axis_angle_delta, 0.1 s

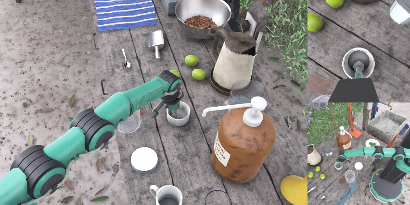R 276 -657 2, 8 -23 -97, -95 -31 0, 0. Camera -313 -205 1039, 53 -32 -79, -51 -86 0

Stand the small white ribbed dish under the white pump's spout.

position: 0.1 -0.3 0.1; rotation: -0.95 -0.30 0.03 0.7
